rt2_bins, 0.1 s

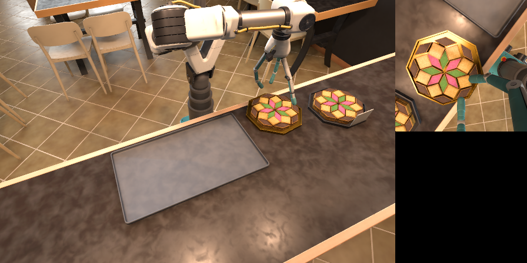R 420 96 138, 0 0 -100, -100 -1 0, 115, tips 0 -138 177, 20 11 200, -27 16 200. Base. Camera 950 -452 721, -59 26 -77, 44 90 -4

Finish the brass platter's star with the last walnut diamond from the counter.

1 128 128 128 128 128 128 88 128 128 128 128 128 128 128 128 128 128 128 128
